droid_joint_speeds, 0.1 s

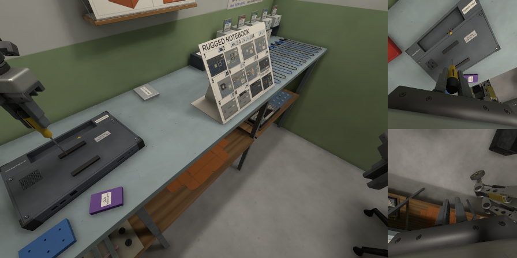R joints 79 102 -81 130 -89 87 -44, 270 -399 977, 0 0 -100, -95 31 0, 13. L joints 69 69 -50 107 -92 111 35, 398 355 1047, 0 1 -100, -2 -100 -1, 22. Torso joints 432. Base. Camera 120 -2 1306, 69 -2 -73, -3 -100 0

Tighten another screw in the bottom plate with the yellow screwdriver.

[0.00, 0.00, 0.00, 0.00, 0.00, 0.00, 0.00, 0.88, 0.82, -0.44, -1.01, -0.18, 0.21, -0.30, 2.44, 1.00, 0.001, 0.000, 0.000, 0.00]
